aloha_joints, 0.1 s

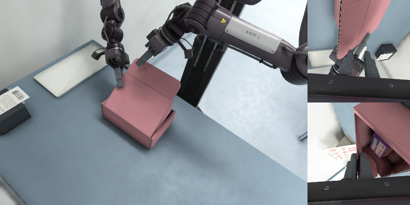R joints 16 65 -75 100 16 13 -18, 432 -171 136, 62 67 -41, -58 3 -82, 5. L joints 52 17 -85 110 -52 -53 61, 369 -131 231, 37 -44 -82, 92 9 37, 20. Torso joints 908. Base. Camera 853 140 732, -57 -23 -79, -52 84 13
[0.911, 0.305, -1.481, 1.921, -0.915, -0.932, 1.066, 0.18, 0.276, 1.134, -1.308, 1.737, 0.271, 0.222, -0.310, 0.05, 0.908, 0.000, 0.000, 0.000]

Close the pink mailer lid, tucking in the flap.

[0.888, 0.206, -1.439, 1.844, -1.028, -0.945, 1.149, 0.18, 0.275, 1.131, -1.308, 1.734, 0.273, 0.221, -0.309, 0.00, 0.908, 0.000, 0.000, 0.000]
